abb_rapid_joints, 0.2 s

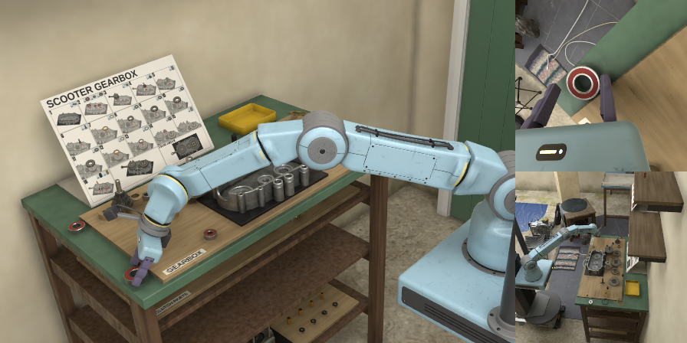R joints -45 67 3 47 -2 42 149, 601 590 27, 27 46 -85, 86 -51 0, 64. Torso joints 464. Camera -407 1078 847, 66 -56 -50, -68 -73 -8
MoveAbsJ [-44.6,66.7,3.0,46.5,-1.9,41.6,149.1], vmax, fine, tool0;
g_MoveTo 64.4;
Set_torso [464.2];

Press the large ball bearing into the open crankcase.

MoveAbsJ [-44.8,67.0,3.0,46.7,-1.7,40.8,149.4], vmax, fine, tool0;
